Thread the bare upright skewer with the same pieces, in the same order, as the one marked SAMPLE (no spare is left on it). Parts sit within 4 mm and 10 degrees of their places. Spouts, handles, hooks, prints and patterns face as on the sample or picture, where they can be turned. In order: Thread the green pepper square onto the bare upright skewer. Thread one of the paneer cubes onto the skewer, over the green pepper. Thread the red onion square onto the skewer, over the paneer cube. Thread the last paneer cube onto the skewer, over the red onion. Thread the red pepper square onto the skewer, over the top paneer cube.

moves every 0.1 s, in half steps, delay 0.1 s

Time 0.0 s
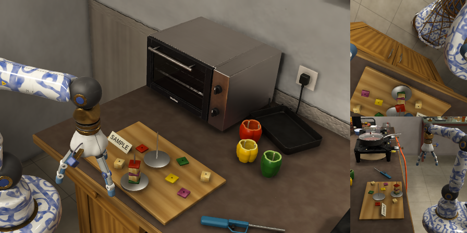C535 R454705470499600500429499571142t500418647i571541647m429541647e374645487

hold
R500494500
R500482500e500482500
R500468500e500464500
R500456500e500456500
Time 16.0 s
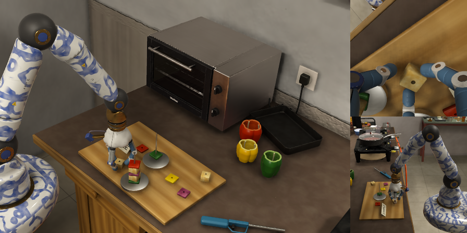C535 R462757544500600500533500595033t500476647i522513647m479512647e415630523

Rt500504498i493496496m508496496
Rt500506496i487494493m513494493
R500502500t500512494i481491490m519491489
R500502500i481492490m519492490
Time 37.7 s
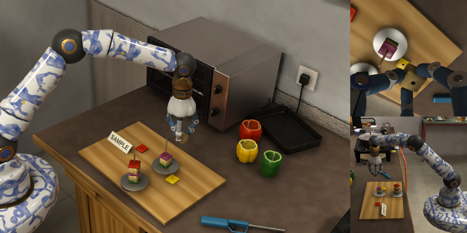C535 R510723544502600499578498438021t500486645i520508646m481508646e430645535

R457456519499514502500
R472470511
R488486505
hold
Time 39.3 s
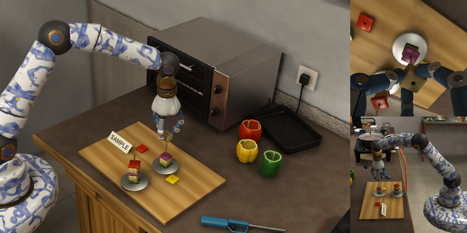C535 R500728548501600498571498429021t500486645i520509646m482508646e423641537

R501548503
R501556503
R501558503
R499558502
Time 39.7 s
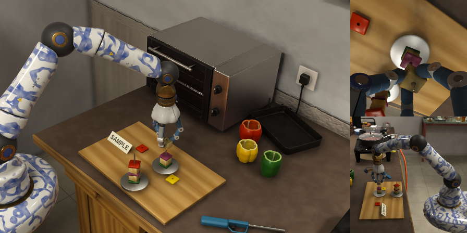C535 R500736548501600498571498430020t500486645i520509646m482508646e424643539

R501554503
R501542503
R501532503
R501520503
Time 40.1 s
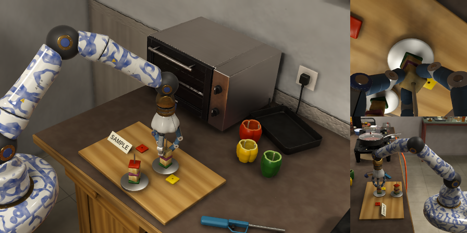C535 R500744548501600498571498429020t500487644i519509646m482508646e427646541

Rt500511494i478490489m522490489
hold
hold
R499508502t500505498i488495496m512495496
R499502502t500500501i500500501m501500500
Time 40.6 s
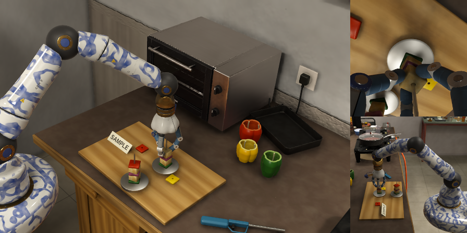C535 R500745548501600498571498429020t500487644i519509646m481507645e427646541

R499502502t500499500i501500500m500501500
Rt500498500i501501500m499501500
R502502501t500498499i501501499m499501499
R502496501t500497500i501501499m499501499
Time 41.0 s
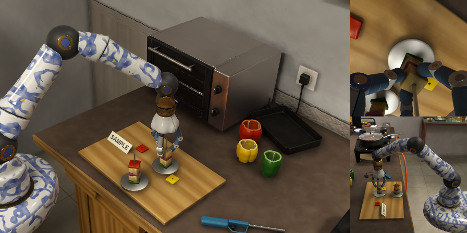C535 R500745548501600498571498430025t500485645i522509647m479508646e427646541

R500480500500494500500t500488501i507506500m494506500
R500458500500488500500t500483502i510508500m489511500
R498430504500478500500t500485502i507506501e480476486
R492420512500472500500t500491501m495505500e474474485
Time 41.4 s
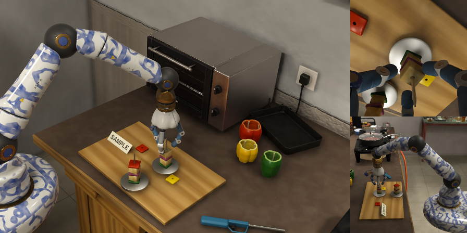C535 R500738548501600499575498434046t500471646i529515646m472515646e426644539

R473458538500468500500m500500501
R453508564500466500500i500501500
R445546576499466502500
R446564574499466502500m501500500
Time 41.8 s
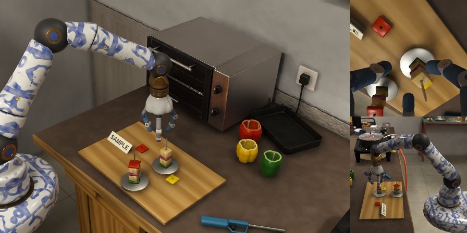C535 R493733558502600499589498454053t500466647i530517647m469518647e420640538

R455572565500468500500
R460570554502470501500
R473558538502480501500
R486542520
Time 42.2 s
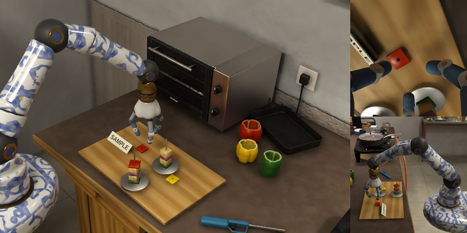C535 R484746570501600499597499474053t500466647i530517647m470518647e418643545

R494522508
hold
hold
hold
hold
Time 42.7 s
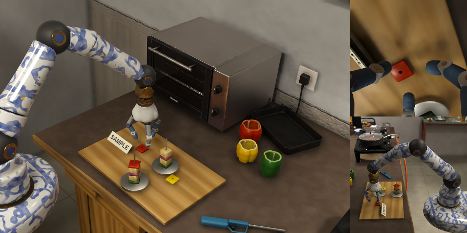C535 R482752573501600499597499477053t500466647i530517647m470518647e418646547

R498512499
R496524498
R498528499
R498528499
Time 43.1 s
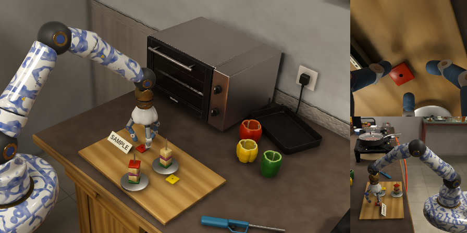C535 R482755573501600499597499477053t500466647i530517647m470518647e419646547

R500524500
R500518500t500503500i497498500m503498500
R500512500t500508500i492496500m508495500
R501508498t500501500i498499500m502499500
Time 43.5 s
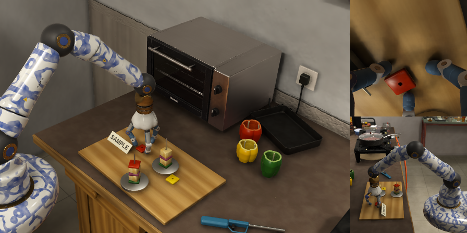C535 R482760573501600499597499477051t500466646i529517647m471517647e420649549

R501510498t500506499i494497498m506496498
Rt500507498i493496497m508495497
hold
Rm505497499
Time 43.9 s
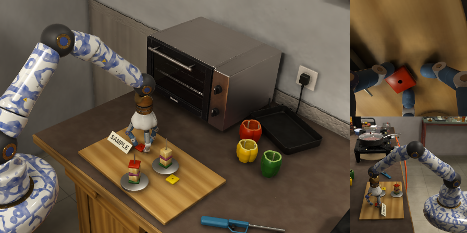C535 R481760573500600500597500477038t500470646i522513645m478513645e421649549

Rm502498499
hold
Rm501497499
hold
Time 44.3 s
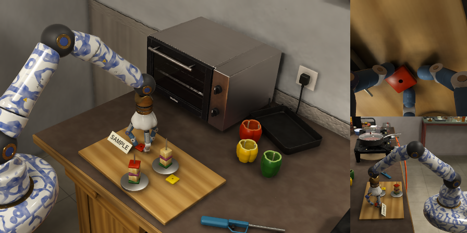C535 R481760573500600500597500477035t500470646i519511644m479513645e421649548

hold
R505492498
R506474496
R510446489t500505499m503496499
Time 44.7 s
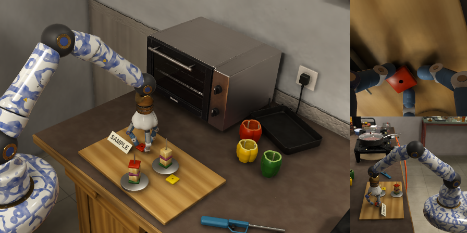C535 R482759573500600500597500477034t500472646i519511644m478513645e421649548

R514428480i499499500
R526420470m504495498
R535418461500502500500
R539420457e501482476
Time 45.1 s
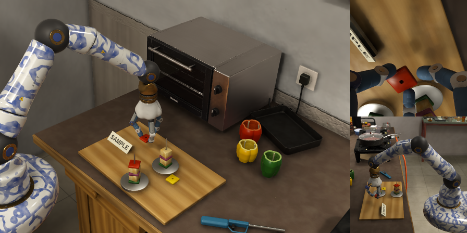C535 R486743568501600500597499477033t500472646i518510644m478514646e418643543

R541422453498502499500e504486478
R543426454498502499500
R543426450
R541432453500502500500
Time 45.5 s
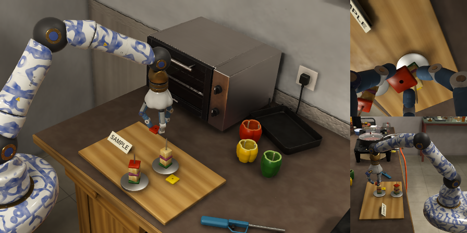C535 R495727558502600500597498475033t500472646i518510644m478513645e419639537

R535438459
R528454471
R519470480
R509486491
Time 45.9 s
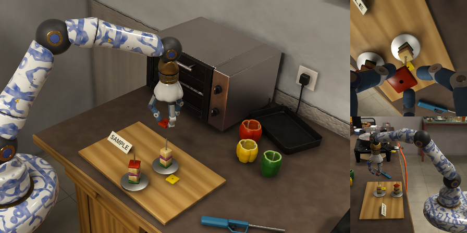C535 R502715550502600500597498475033t500472646i518510644m478513645e423638532

hold
hold
hold
hold
R500518500
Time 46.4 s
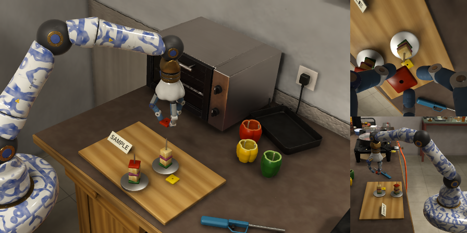C535 R503714549502600500597498475033t500472646i518510644m478513645e423638532

R502538501
R502554501
R503560499
R501550498
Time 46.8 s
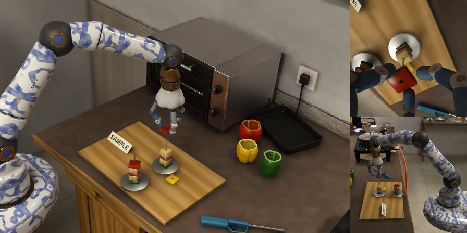C535 R503723550501600500597499475033t500472646i518510644m478513645e424640533

R500532500
R500514500
hold
hold
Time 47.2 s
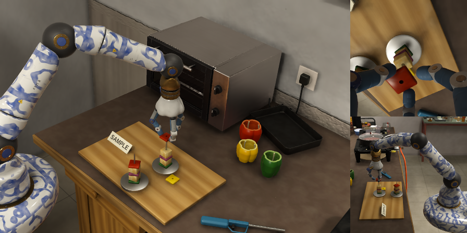C535 R503729549501600500597498475033t500472646i518510644m478513645e426641534

R500500500t500506499i498499500m506494498
R500502500t500511497i493496497m511491495
R500512500t500513496i490495496m514489494
R500524500t500513496i491495496
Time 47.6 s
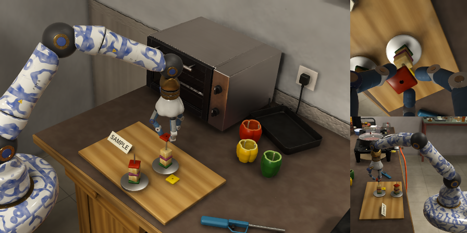C535 R503729549502600500597498475029t500474646i514508643m480514645e426641534

R501536503t500512496m513487494
R501544503m511486494
R501544503
R499542502
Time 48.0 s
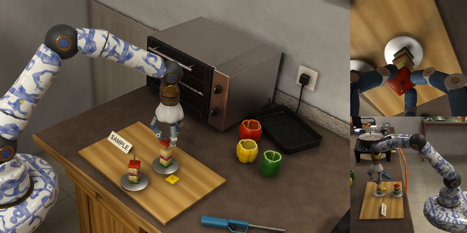C535 R503735549501600499597498475024t500475646i510506641m481515645e427643535

R500536500
R502528501i497499499m510485494
R501518503
hold
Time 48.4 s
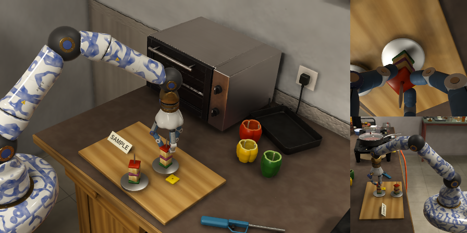C535 R503741549502600500597498475024t500475646i509506640m480514645e429645536

R499512502
Rt500512495i499500500
Rt500509497m510491496
R499506502t500503499m503496499
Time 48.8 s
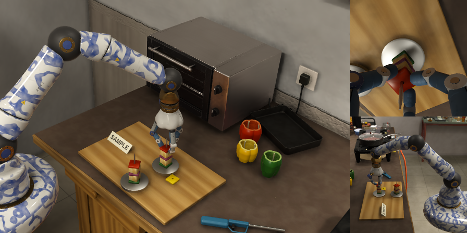C535 R503741549502600500597498475024t500475646i509506640m480514645e429645536

R499502502t500499500i500500501m499500500
R500500500t500498500i501500500m499500500
Rt500498500i502501501m499500500
Rt500498500i503502501m499500500
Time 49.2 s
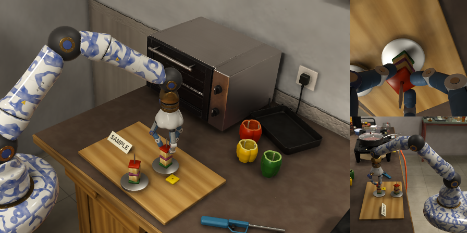C535 R503740549502600500597498475027t500473646i509506640m478515646e429645536

Rt500495500i509505502m495502500
Rt500488500i518510504m488505500
R499498502t500497500i511506504m495501500
R500486500t500495500i513506503m494502500
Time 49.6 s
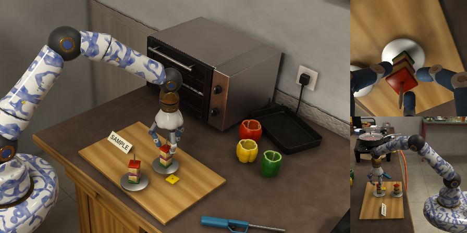C535 R503741549502600500597498475046t500464646i520513643m471518646e429645536

R500470500t500493500i513507502m493503500
R500448500t500486500i517509501m488506500
R498430499t500487500i515509501m489506500
R491418496i510506501
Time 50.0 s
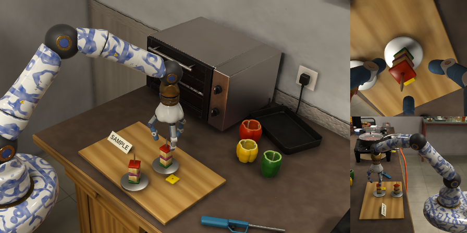C535 R503732549502600500597498475071t500455646i536521646m462522646e427643535

R480420490e469474487
R464434482i503501500m498501500e458468482
R451456478499502502500
R454474480
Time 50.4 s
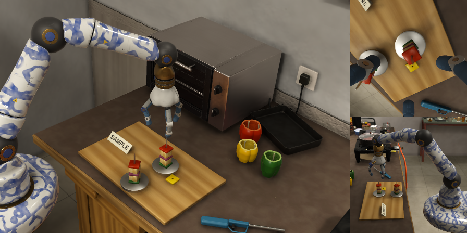C535 R497717547502600500597498475084t500449646i543525647m457525646e420636531

R469486487
R486494493
hold
hold
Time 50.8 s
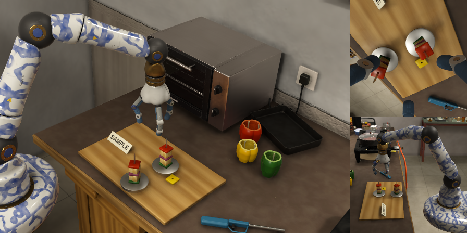C535 R491714544501600500597498474085t500449646i544525646m457525646e414631527

hold
hold
hold
hold
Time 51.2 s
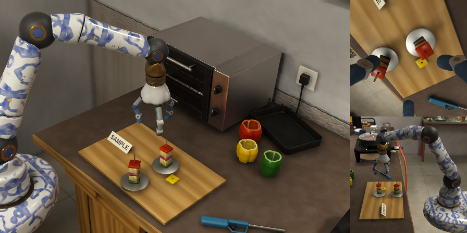C535 R492714544501600499597499474085t500449646i544525646m457525646e414631527

hold
hold
hold
hold
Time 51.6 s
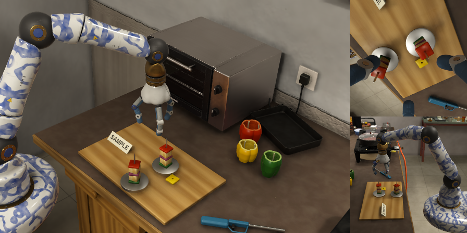C535 R492714544501600499597499474085t500449646i544525646m457525646e414632527

done
